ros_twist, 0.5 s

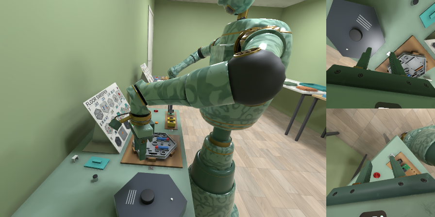R 324 -461 121, 0 0 -100, -86 51 0, 47. L 399 366 167, 1 0 -100, 52 -86 1, 47. Base. Camera 296 786 512, 7 -92 -38, -99 -10 6

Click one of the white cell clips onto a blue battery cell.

right_twist: {linear: {x: -0.001, y: 0.000, z: 0.000}, angular: {x: 0.00, y: 0.00, z: 0.00}}
right_gripper: {position: 0.047}
left_twist: {linear: {x: 0.000, y: 0.000, z: 0.000}, angular: {x: 0.00, y: 0.00, z: 0.00}}
left_gripper: {position: 0.047}
cmd_vel: {linear: {x: 0.033, y: 0.147}, angular: {z: -0.605}}
